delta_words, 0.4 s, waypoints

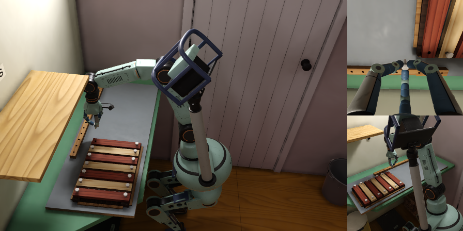R -323 1153 1248, 0 100 1, -55 1 -83, 10, tips 0 -13 146, 11 7 146, -12 7 145. Base. Camera 1262, 4 65 76, 100 -6 0

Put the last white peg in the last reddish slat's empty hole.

R right 7 down 2 near 67 tipaway 0 close 10t499511495i484492491m513493493 B500500500
